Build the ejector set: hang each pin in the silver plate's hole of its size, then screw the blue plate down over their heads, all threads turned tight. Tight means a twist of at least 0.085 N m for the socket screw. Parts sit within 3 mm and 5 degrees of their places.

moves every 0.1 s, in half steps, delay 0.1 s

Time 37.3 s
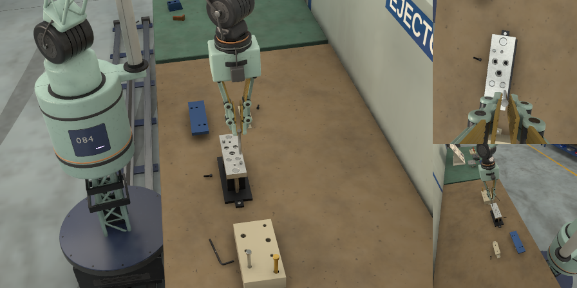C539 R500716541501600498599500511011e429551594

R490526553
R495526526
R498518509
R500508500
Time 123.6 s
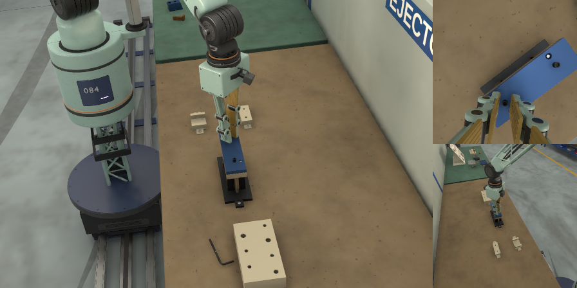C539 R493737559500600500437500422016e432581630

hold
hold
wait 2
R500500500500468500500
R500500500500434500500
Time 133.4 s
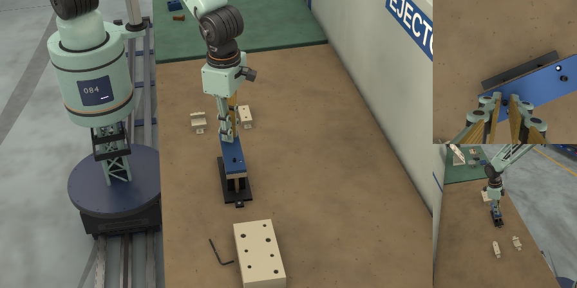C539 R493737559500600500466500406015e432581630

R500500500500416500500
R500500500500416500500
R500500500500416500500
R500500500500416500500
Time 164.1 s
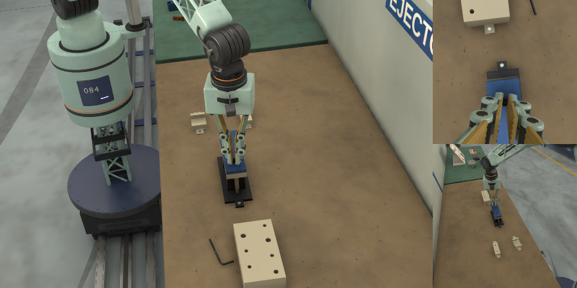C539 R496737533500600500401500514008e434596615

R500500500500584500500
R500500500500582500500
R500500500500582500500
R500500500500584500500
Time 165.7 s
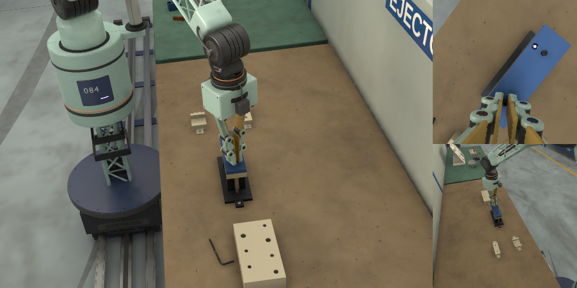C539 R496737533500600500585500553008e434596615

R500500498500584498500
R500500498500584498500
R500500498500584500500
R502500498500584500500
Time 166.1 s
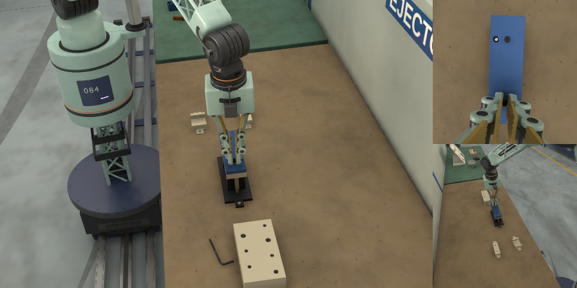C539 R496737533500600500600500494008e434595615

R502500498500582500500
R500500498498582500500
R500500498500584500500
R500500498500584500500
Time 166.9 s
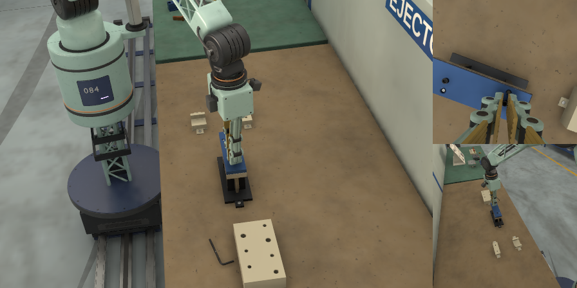C539 R496737533500600500526500403008e434596615

R500500498498584500500
R500500498498584500500
R500500498500584500500
R500500498500578500510
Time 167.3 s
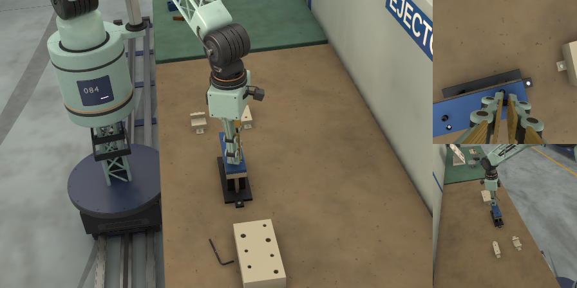C539 R496737533500600500464500407008e434595616

R500500500500548500507
hold
R500502500500502500500
hold
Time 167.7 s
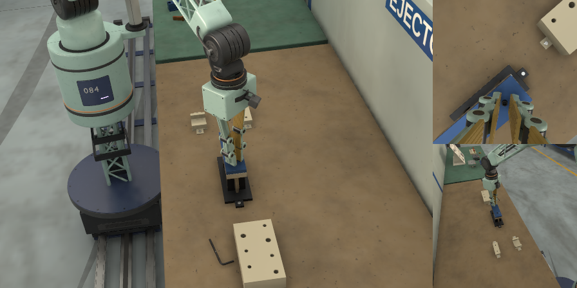C539 R496737533500600500433500426015e434596615

hold
hold
R500500500500464500500
R500500500500430500500
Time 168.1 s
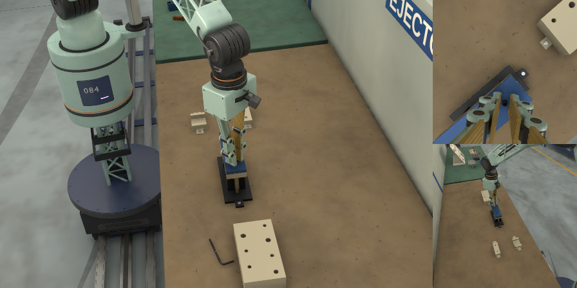C539 R496737533500600500434500424015e434596615

R500500500500416500500
R500500500500416500500
R500500500500416500500
R500500500500416500500
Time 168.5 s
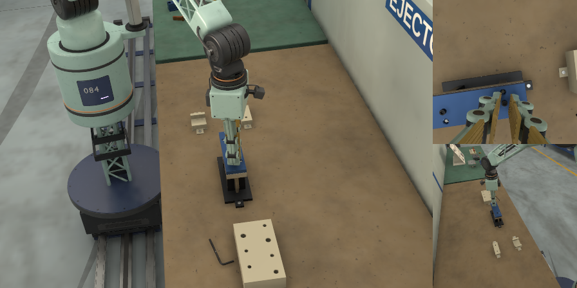C539 R496737533500600500490500400015e434596615

R500500500500416500500
R500500500500416500500
R500500500500418500500
R500500500500418500500
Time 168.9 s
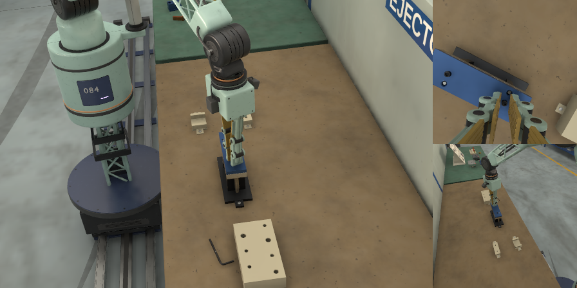C539 R496737533500600500550500414015e434596615

R500500500500416500500
R500500500500416500500
R500500500500416500500
R500500500500416500500
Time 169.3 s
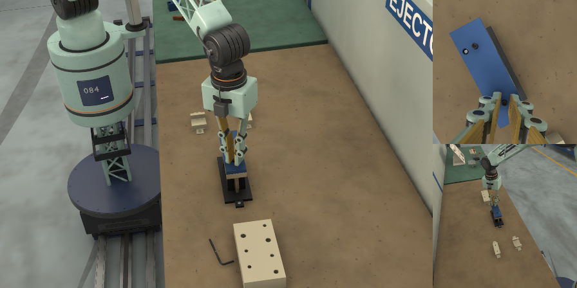C539 R496737533500600500591500459015e434595615

R500500500500418500500
R500500500500418500500
R500500500500416500500
R500500500500416500500
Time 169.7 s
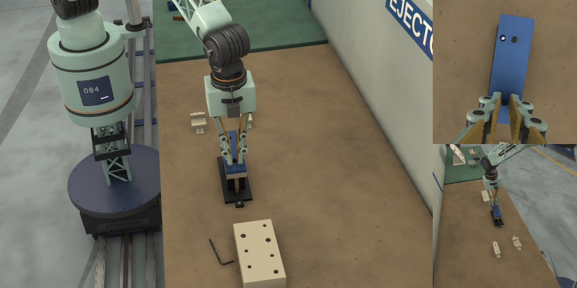C539 R496737533500600500598500520015e434595615

R500500500500418500500
R500500500500416500500
R500500500500416500500
R500500500498416500500
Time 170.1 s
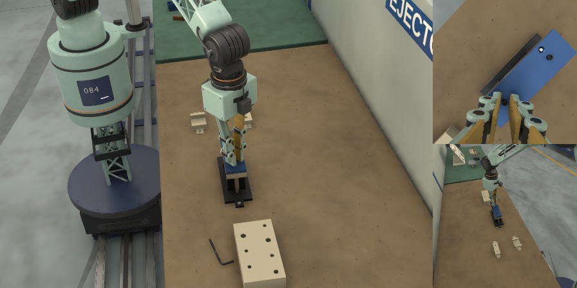C539 R496737533500600500567500574015e434596615

R500500500498418500500
R500500500500418500500
R500500498500416500500
R500500500500416500500
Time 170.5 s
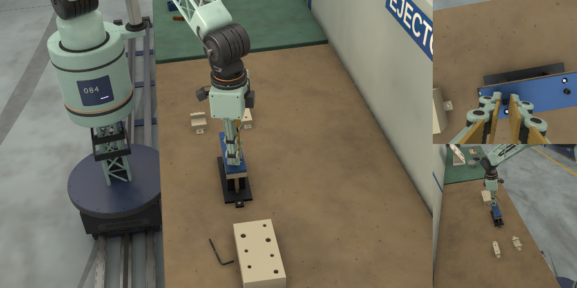C539 R496737533500600500512500599015e434595616

R500498500500416500500
R500500500500416500500
R500500500500416500500
R500500500500416500500
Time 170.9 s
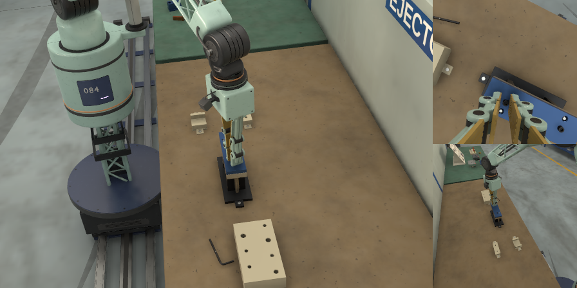C539 R496737533500600500451500587015e434595615

R500500500500418500500
R500500500500418500500
R500500500500416500500
R500500500500422500500
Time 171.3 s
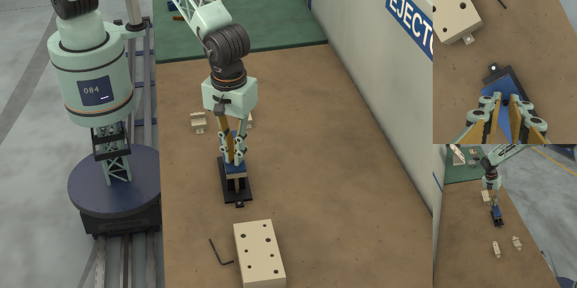C539 R496737533500600500410500543015e434596615

R500500500500452500500
R500500500500482500500
hold
R500500500500502500485
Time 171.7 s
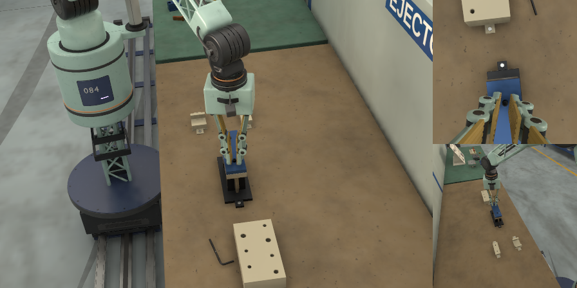C539 R496737533500600500401500514015e434596615

hold
hold
hold
hold
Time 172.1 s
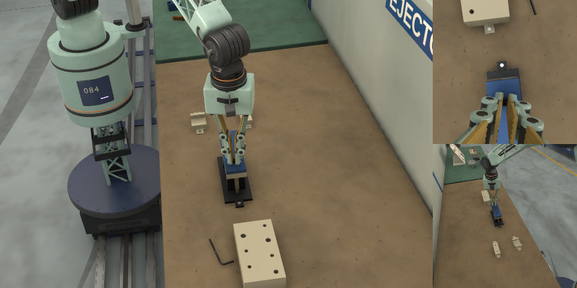C539 R496737533500600500401500515008e434596615

hold
R500502500500534500500
R500502500500568500500
R500502500500584500500
R500500500500584500500
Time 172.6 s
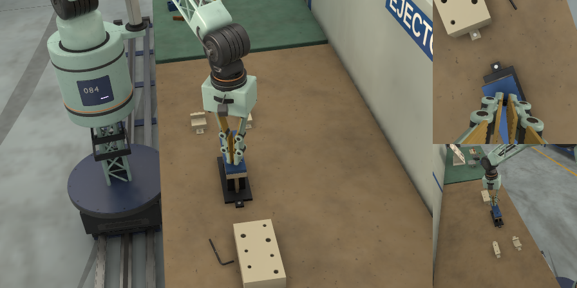C539 R496737533500600500411500545008e434596615

R502500500500582500500
R502500500500584500500
R502500500500584500500
R502500500500584500500
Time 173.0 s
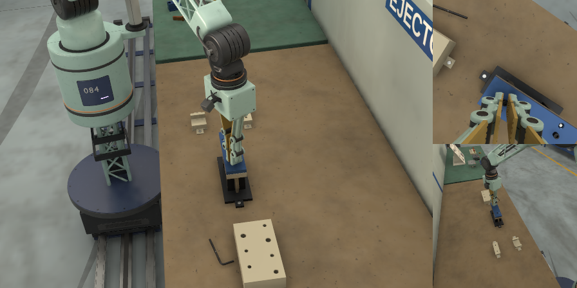C539 R496737533500600500454500589008e434596615

R502500500500582500500
R502500500500584500500
R502500500500584498500
R502500498500584498500
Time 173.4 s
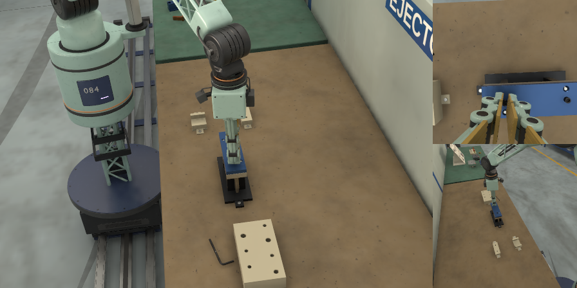C539 R496737533500600500515500599008e434596615

R502500498500582500500
R502500498500582500500
R502500498500584500500
R502500498500584498500
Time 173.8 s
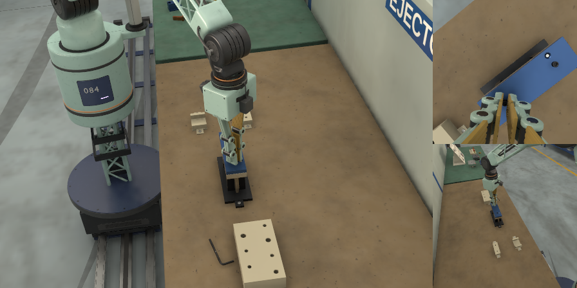C539 R496737533500600500569500572008e434596615

R502500498500584500500
R502500498498584500500
R502500498498582500500
R502500498500582498500
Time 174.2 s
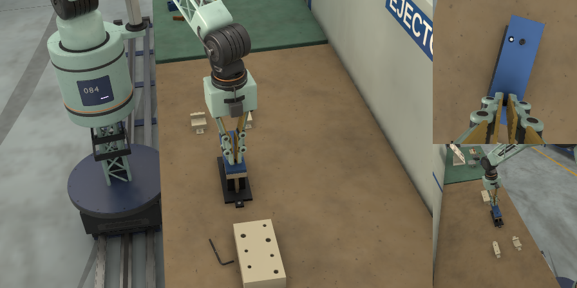C539 R496737533499600500599501517008e434596615

R500500498500584498500
R500500498500584500500
R500500498500582500500
R500500498500582500500
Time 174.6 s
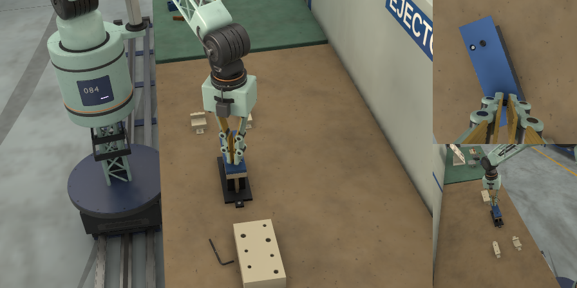C539 R496737533500600500590500457008e434595615

R500500498500584500500
R500500498500584500500
R500500498498582500500
R500500498498584500500
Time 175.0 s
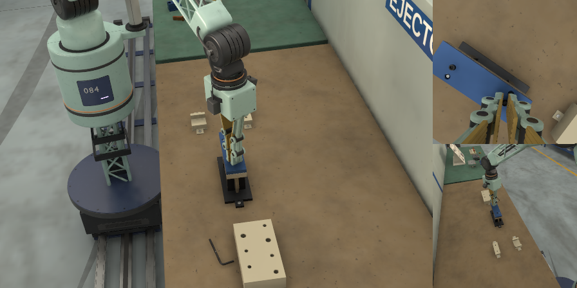C539 R496737533500600501548500412008e434596615

R500500498500584500500
R500500498500584500500
R500500498500584500500
R500500498500584500500
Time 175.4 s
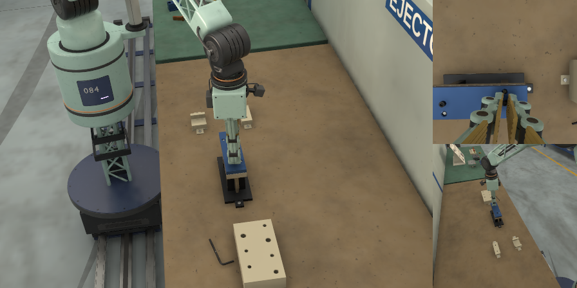C539 R496737533500600500487500401008e434596615

R500500498500584500500
R500500500498576500510
R500500500498548500507
hold
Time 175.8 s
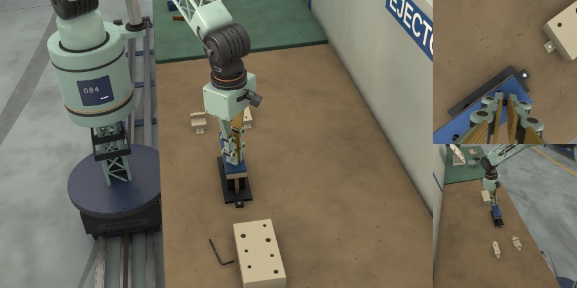C539 R496737533500600500435500424008e434596615

R500500498500502500500
hold
R500500500
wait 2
R500500500500466500500
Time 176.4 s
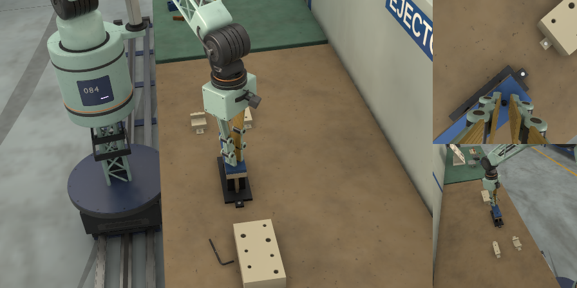C539 R496737533500600500433500426015e434596615

R500500500500432500500
R500500500500416500500
R500500502500416500500
R500500500500418500500
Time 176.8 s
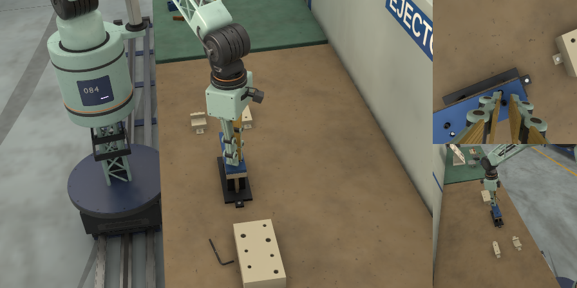C539 R496737533500600500467500405015e434595616

R500500500500418500500
R500500500500418500500
R500500500500416500500
R500500500500416500500
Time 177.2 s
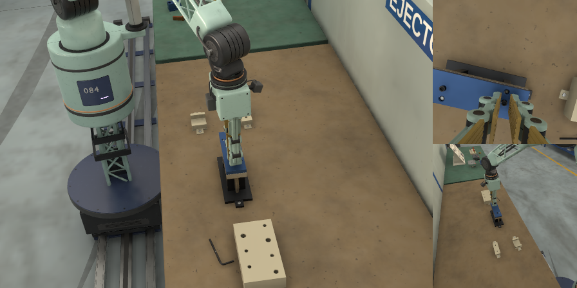C539 R496737533500600500528500404015e434595616

R500500500500418500500
R500500500500418500500
R500500500500418500500
R500500500500418500500
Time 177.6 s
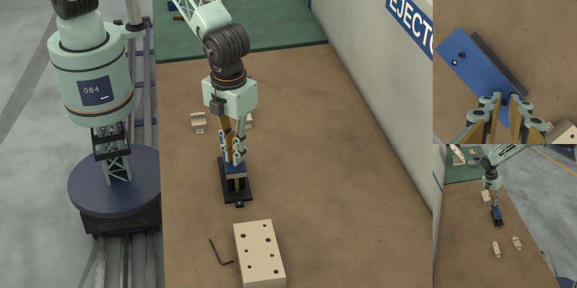C539 R496737533500600500579500438015e434595616

R500500500500418500500
R498500500500418500500
R500500500500418500500
R500500500500416500500
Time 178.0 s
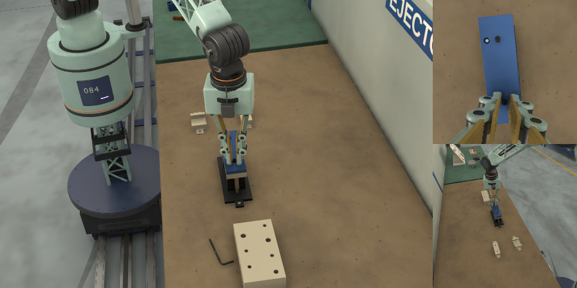C539 R496737533500600500600500495015e434595615

R500500500498416500500
R500500500498418500500
R500500500500418500500
R500500500500418500500
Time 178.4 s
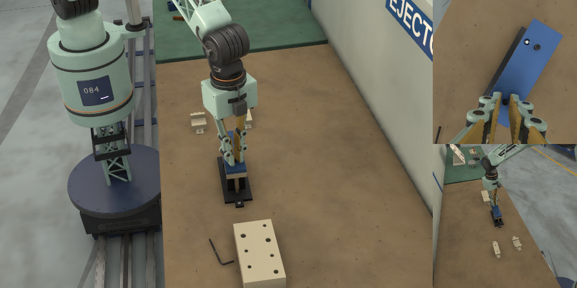C539 R496737533500600500584500554015e434595616

R500500500500418500500
R500498502500418500500
R500502500500418500500
R500502500500416500500
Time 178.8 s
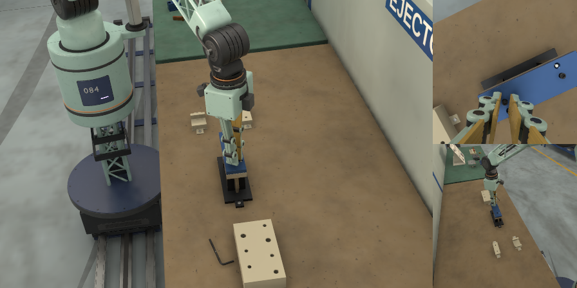C539 R496737533500600500538500593015e434595615

R500500500498416500500
R500500500498418500500
R500498500500418500500
R500500500500418500500
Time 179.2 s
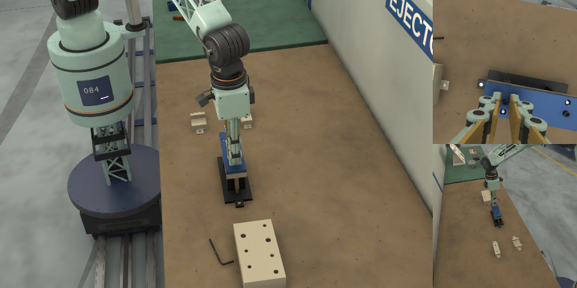C539 R496737533500600500477500597015e434595616

R500500500500418500500
R500500500500418500500
R500500500500416500500
R500500500500418500500
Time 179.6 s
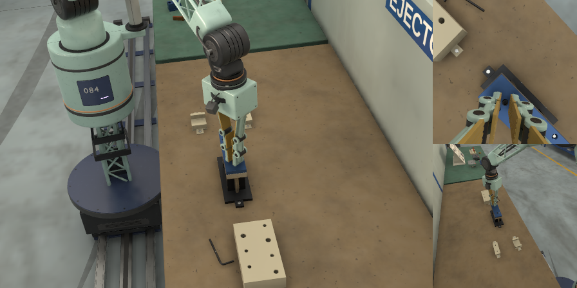C539 R496737533500600500425500566015e434595615

R500500500500424500500
R500500500500452500500
hold
hold
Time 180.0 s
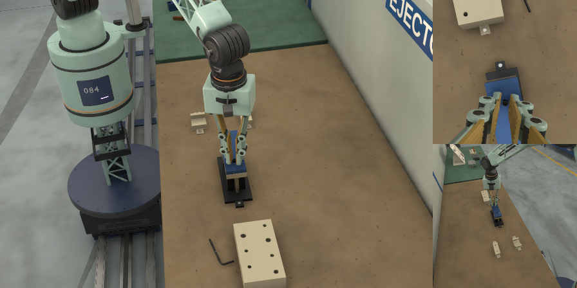C539 R496737533500600500402500520015e434596615

R500500500500500500485
hold
hold
hold
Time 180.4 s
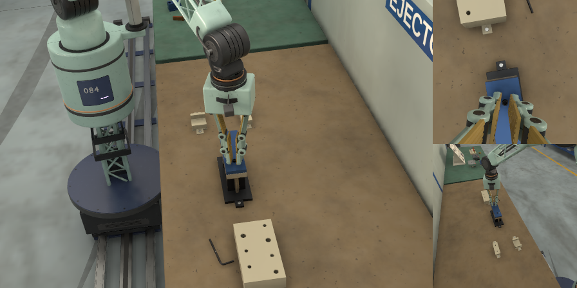C539 R496737533500600500402500519010e434595615

hold
hold
R500500500500534500500
R500500500500568500500
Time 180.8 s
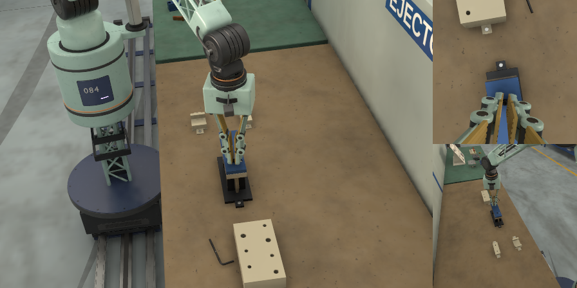C539 R496737533500600500402500521008e434595615

R500500500500582500500
R500500500500582500500
R500500500500580500500
R500500500500582500500
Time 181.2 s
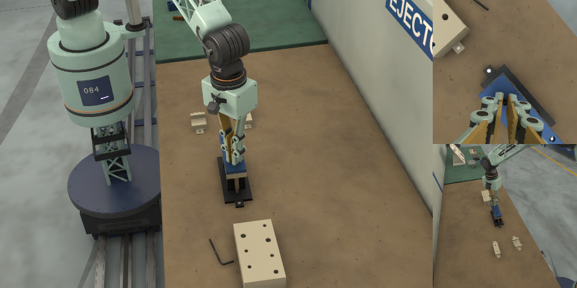C539 R496737533500600500432500573008e434595616

R500500500500582500500
R500500500500580500500
R500500500500580500500
R500500500500582500500
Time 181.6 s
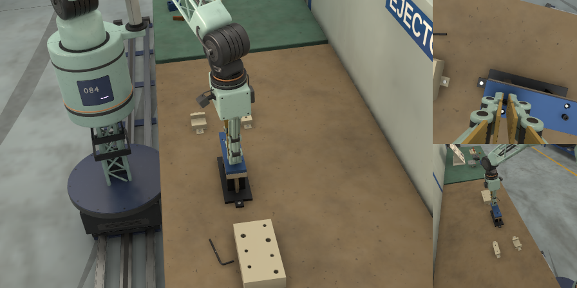C539 R496737533500600500485500599008e434595616

R500500500500582500500
R500500500500582500500
R500500500500580500500
R500500500500580500500
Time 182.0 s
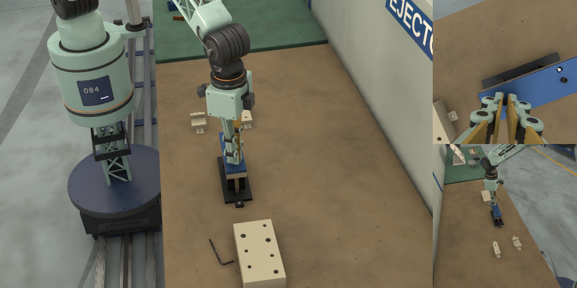C539 R496737533500600500545500589008e434595616

R500500500500582500500
R500500500500582500500
R500500500502580500500
R500500500502580500500
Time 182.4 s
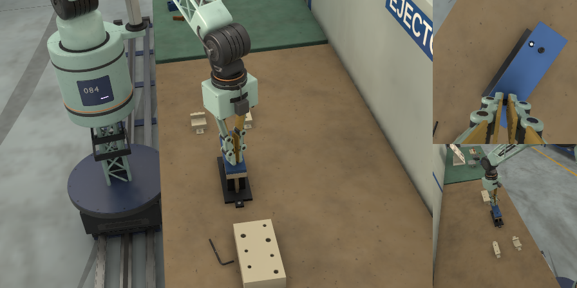C539 R496737533500600500588500548008e434595616

R500500500500582500500
R500500500498582500500
R500500500500582500500
R500500500502580498500
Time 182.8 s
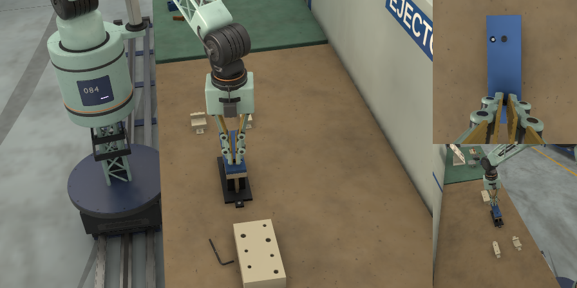C539 R496737533499600499599500489008e434595616

R500500500500580498500
R500500500500582500500
R500500500500582502500
R500500500500582500500
